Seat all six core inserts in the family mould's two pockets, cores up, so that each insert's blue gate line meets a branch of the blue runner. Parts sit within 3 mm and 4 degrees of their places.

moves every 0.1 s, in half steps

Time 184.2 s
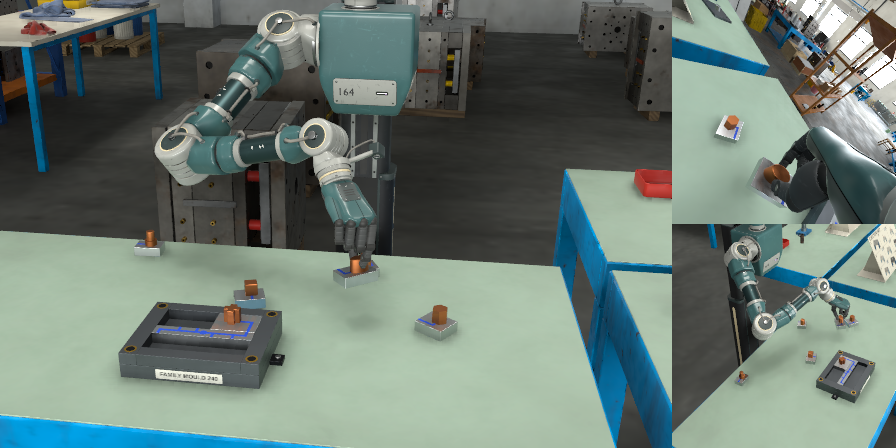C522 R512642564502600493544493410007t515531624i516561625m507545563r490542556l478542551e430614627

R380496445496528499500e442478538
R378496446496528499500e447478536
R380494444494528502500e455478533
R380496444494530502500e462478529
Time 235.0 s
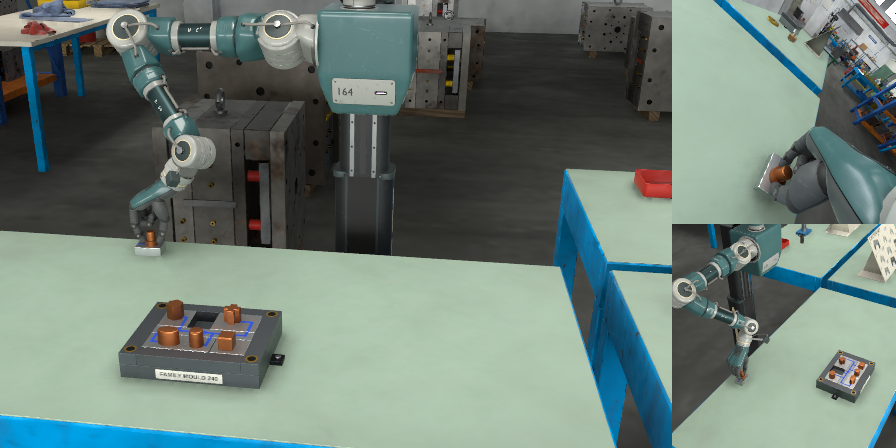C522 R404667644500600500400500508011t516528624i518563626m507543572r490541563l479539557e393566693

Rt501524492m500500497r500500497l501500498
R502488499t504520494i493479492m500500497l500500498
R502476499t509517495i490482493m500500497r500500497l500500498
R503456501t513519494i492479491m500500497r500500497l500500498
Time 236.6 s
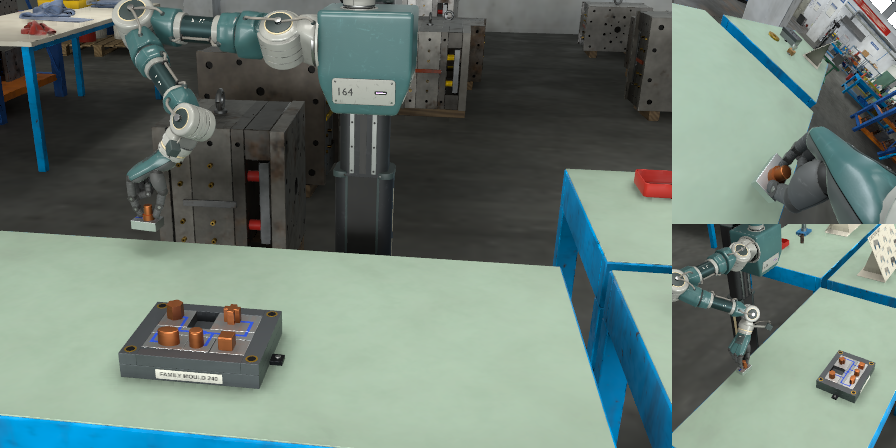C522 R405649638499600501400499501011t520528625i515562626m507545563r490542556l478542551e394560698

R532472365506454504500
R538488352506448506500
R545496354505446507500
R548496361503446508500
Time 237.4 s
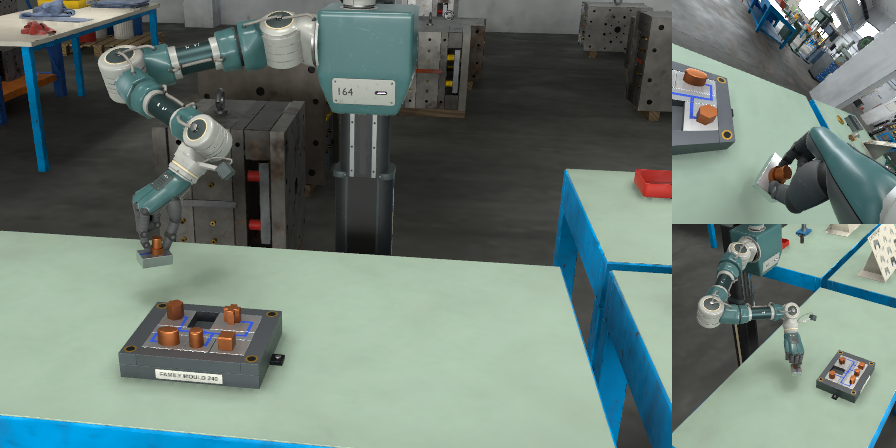C522 R422646583487599502425492434011t518528624i515562626m507545563r490543556l478542551e395581661

R563496397499444509500
R566496402497446510500
R569496409496446508500
R573498418496446508500
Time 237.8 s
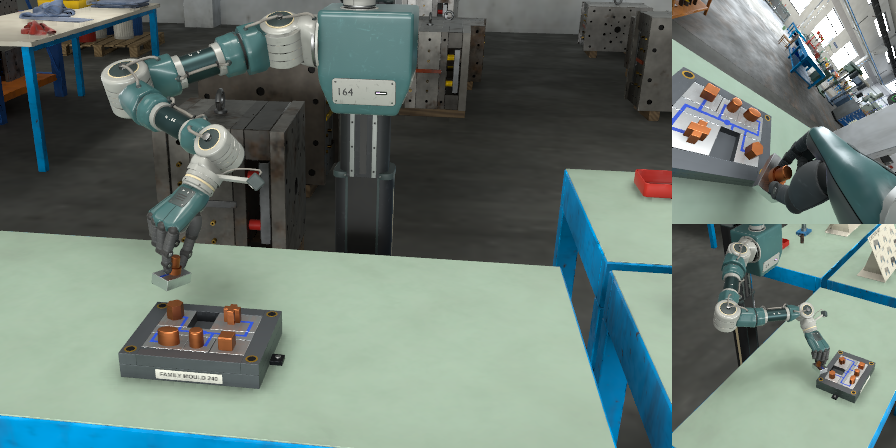C522 R435646562481598496456488411011t517528624i515562626m507545563r490543556l478542551e401585647

R568498431496450506500e520504456
R561502444496456506500e517500464
R543516465497470503500e513504476
R524526483496484501500t499523492i504475490
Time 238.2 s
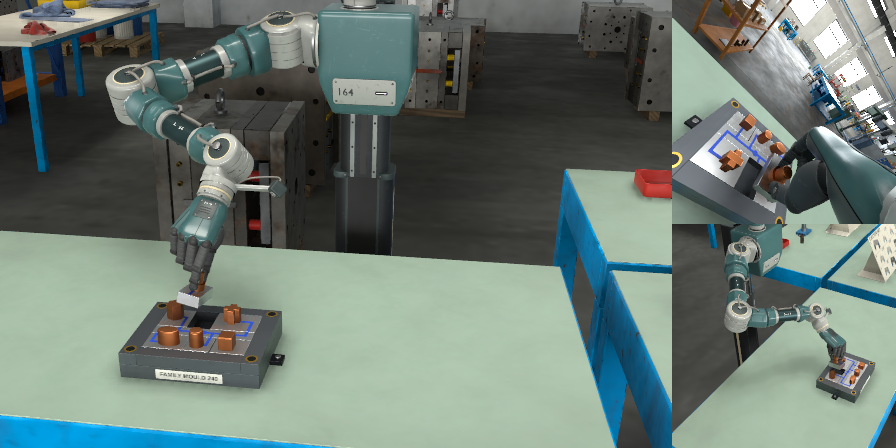C522 R447647550479597488485485402011t517528624i515562626m507545563r490543556l478542551e405586639

R509528497
R504518501498498501500
R503508503
hold
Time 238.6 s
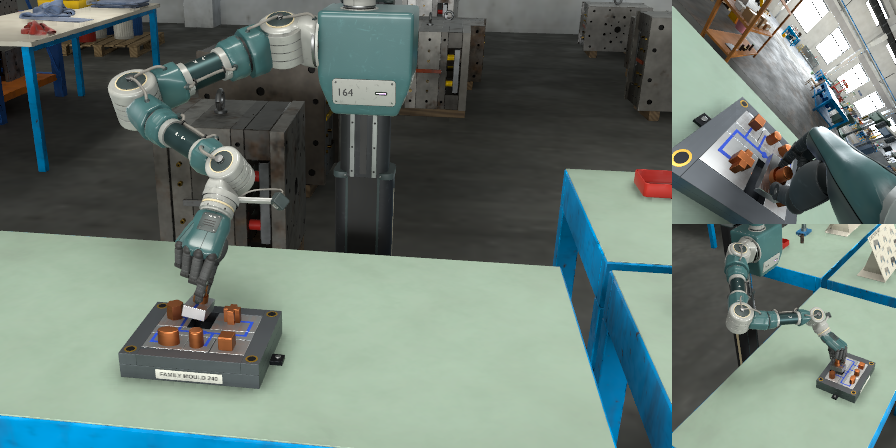C522 R448652549479597487488484402011t515528624i516562626m507545563r490543556l478542551e406589639

hold
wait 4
R503494503
hold
hold
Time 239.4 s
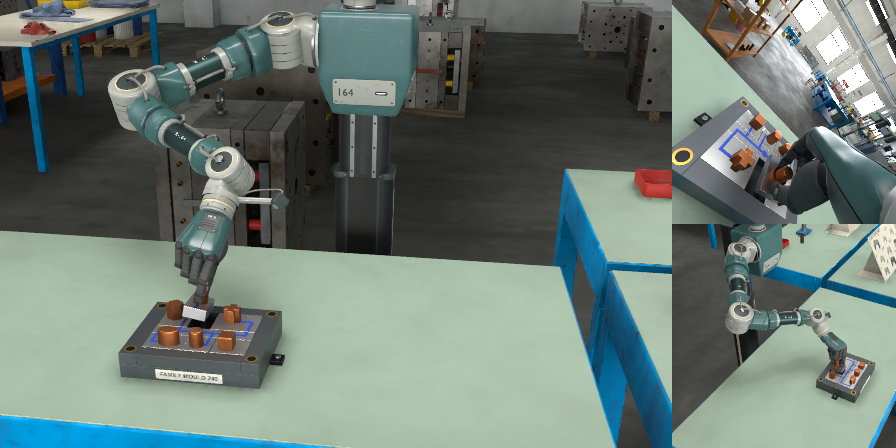C522 R448652549480597487488484402011t514528624i516562626m507545563r490543556l478542551e406589639

hold
R505498502492500495500t503524492
R510500503486502490500
R508506504489502493500
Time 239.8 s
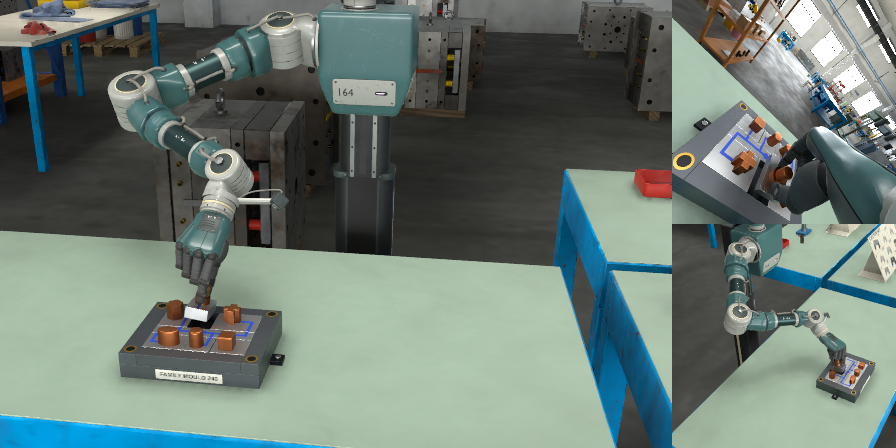C522 R449652549484597482486479403011t514528624i516562626m507545563r490543556l478542551e405590641

R505508502495502498500
R503510501
R505508502
R508502504499500496500
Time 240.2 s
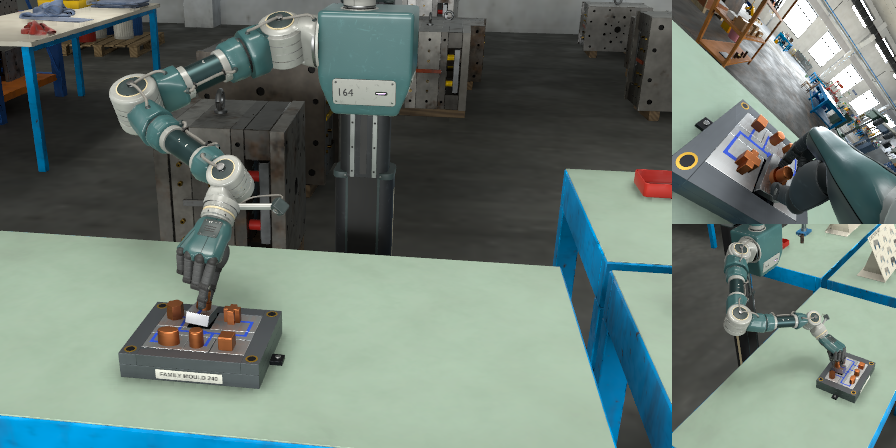C522 R449655549484597481485478403011t514528624i516562626m507545563r490543556l478542551e405591641

R510498505497498492500
R506498506498498488500
R501500508501500485500
R496500506508500482500t504524492
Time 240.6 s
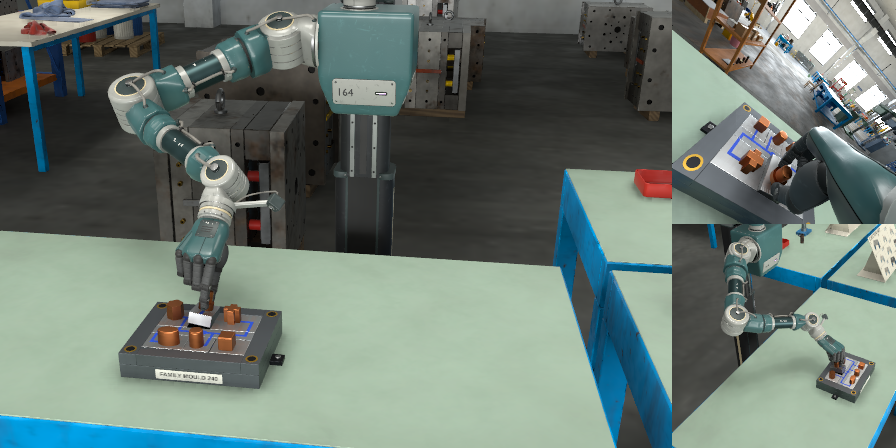C522 R450656550493598481484480403011t514528624i516562626m507545563r490543556l478542551e404592643

R496502499514500480500
R498504494518500485500
R498506494517500489500
R499510496512500493500e505488483
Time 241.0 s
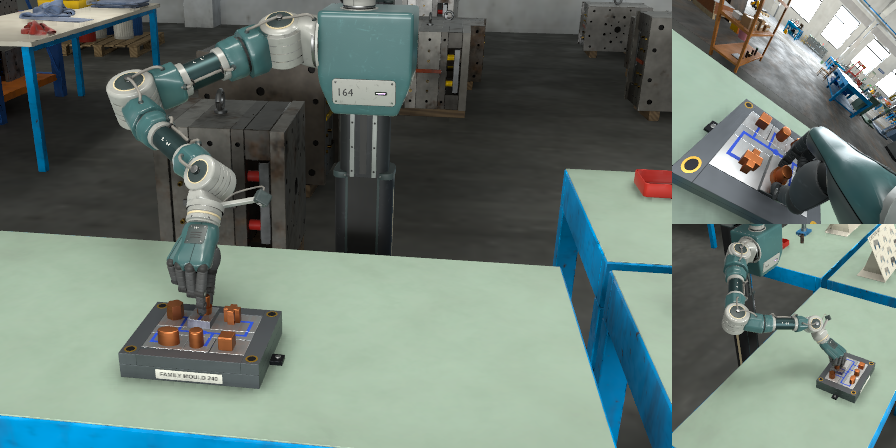C522 R449657549503600492483493402011t514528624i516562626m507545563r490543556l478542551e404589642

R497512499506500498500
R500510500
R501508502
R501506502t505524492i504476490
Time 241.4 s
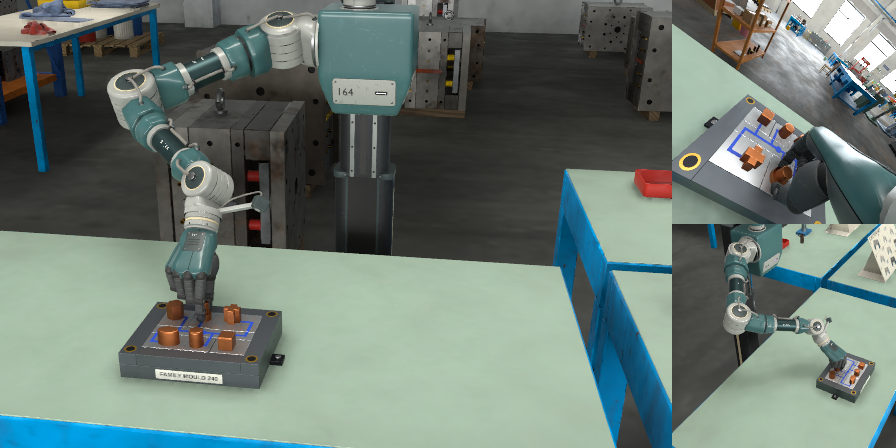C522 R449660549503600493483494402011t514528624i516562626m507545563r490543556l478542551e405589641

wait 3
R503502501t502512497i501487496
Rt499500500i499500500
Rt500499500i500501500
R501498502t500499500i500501500
R501490502t501498500i501502500
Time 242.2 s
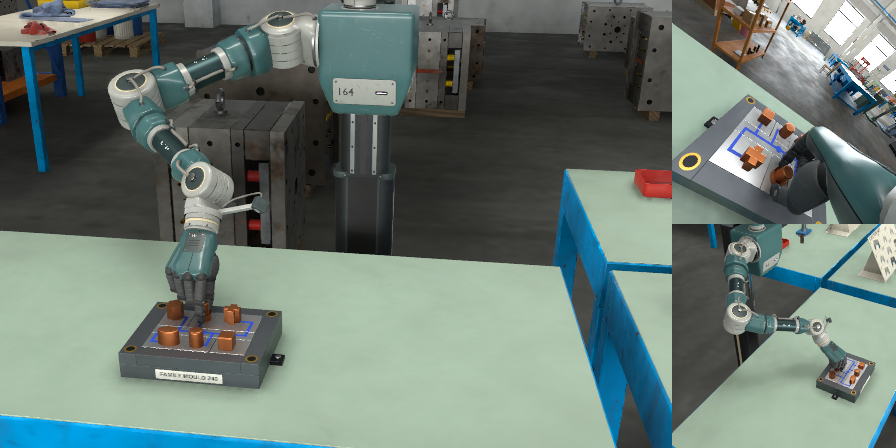C522 R449660549503600494483494402014t514526624i515565626m507545563r490543556l478542551e405589641

R501476502t500498500i500502500
R503450501t500492500i500509499m500498503r500499502l500499503
R503426503t500488500i499513499m500498507r500498506
R505412507i499512499m500498507r500499505l501498506
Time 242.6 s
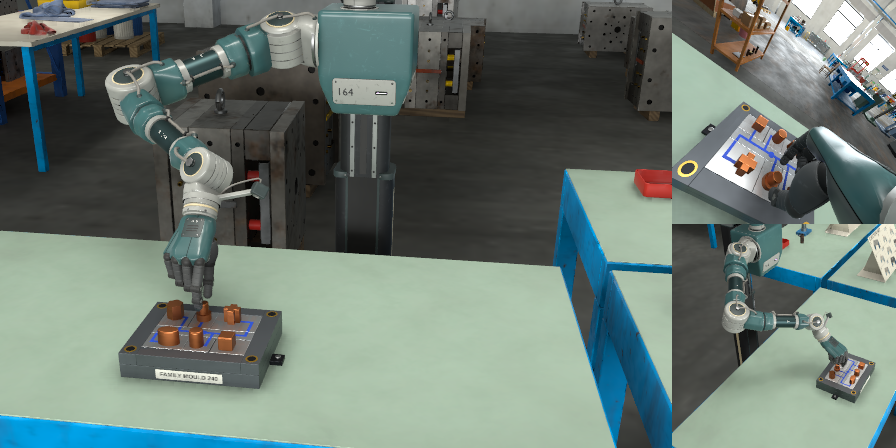C522 R449651549503600493483494402025t515519625i515573626m507544566r490541558l478541553e403586642

R506412517t501495500m499500506
R510410535503500501500t500499500m499500505r500500502l500500503e482458519
R514412557505500502500r500500502l500500502
R520412572508500504500r500500502
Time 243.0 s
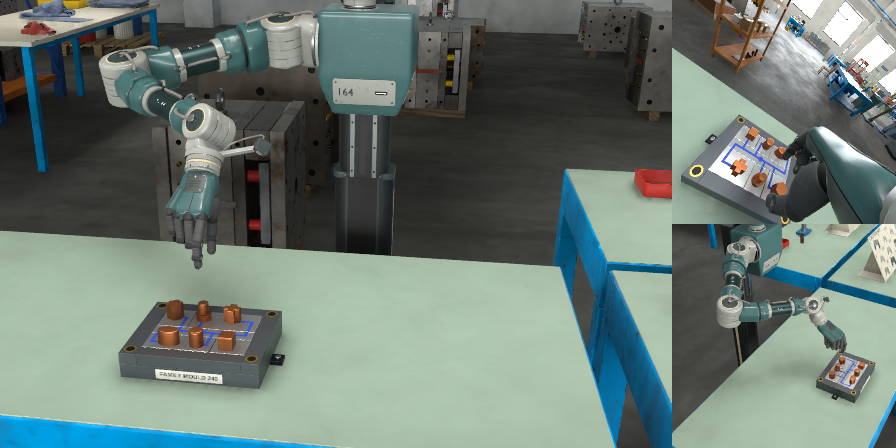C522 R450633555502600494483495402033t515514625i515580625m506543573r490541563l478540558e400578646

R520420580508500504500r500500502
R521442575507500502500r500500502l501500501
R517468564507500502500
R513488542r500499501
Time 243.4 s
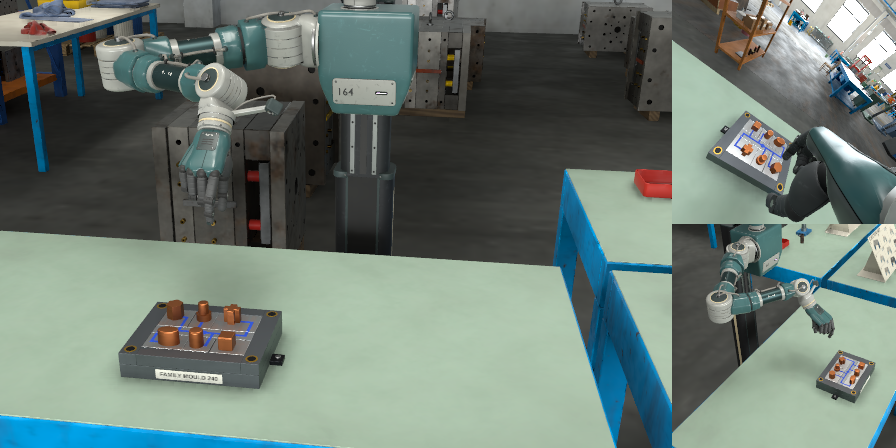C522 R453621570501600498482499402033t515514625i515580625m506543574r490541565l479539559e397573652

R508496523r500499501
hold
hold
R503500503
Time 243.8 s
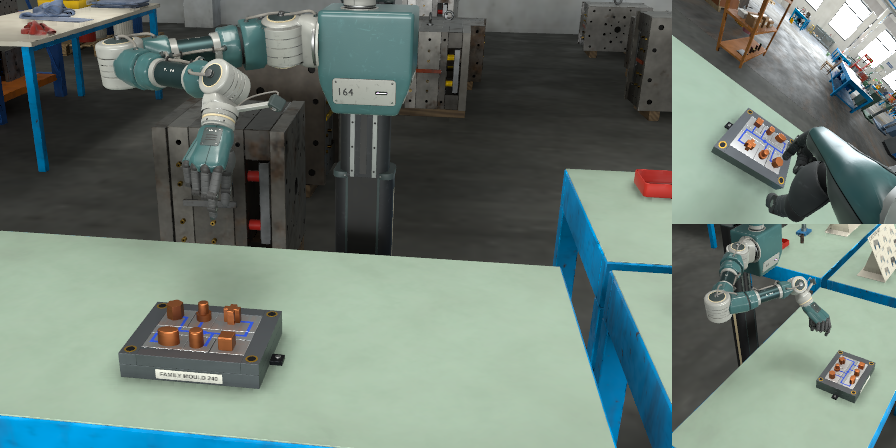C522 R454621573500600499483500402033t515514625i515580625m506543574r490540566l479539559e396573653

hold
hold
hold
hold
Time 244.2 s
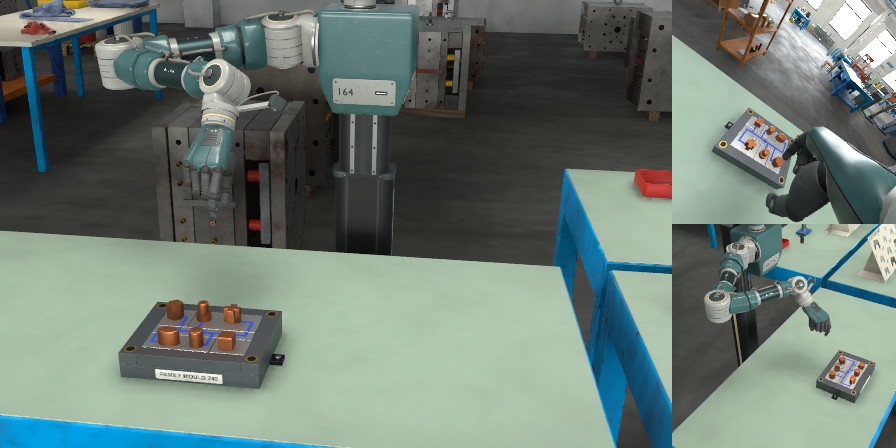C522 R454621573500600500483500402033t515514625i515580625m506543574r490540566l479539559e396573653

hold
hold
hold
hold
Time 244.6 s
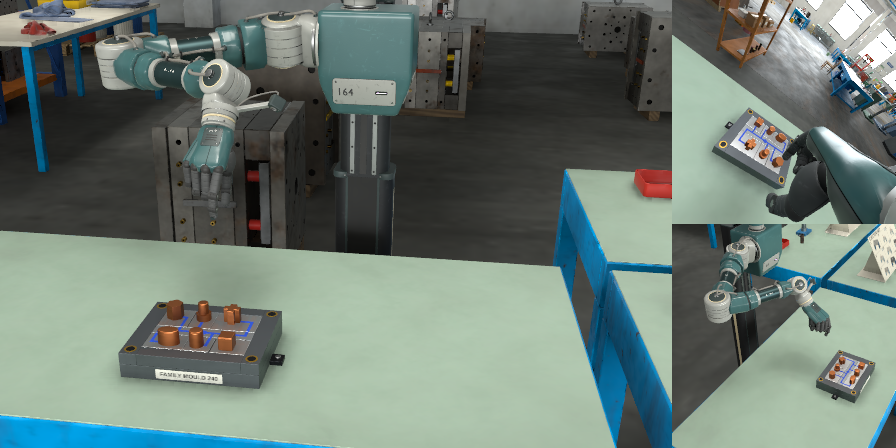C522 R454621573500600500483500402033t515514625i515580625m506543574r490540566l479539559e396573653

done
